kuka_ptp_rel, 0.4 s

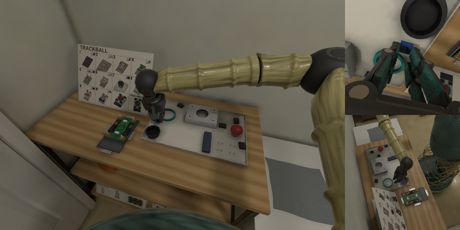R joints 102 6 80 108 82 81 -79, 603 231 866, 30 2 -95, -5 100 0, 21. Torso joints 526. Base. Camera 129 22 1377, 68 21 -70, 29 -96 0

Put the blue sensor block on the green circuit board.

PTP_REL {A1 0.96, A2 -8.57, A3 2.27, A4 -5.49, A5 2.27, A6 2.62, A7 4.09}
GRIP(13.0)
SET_torso({t1 -1.3})
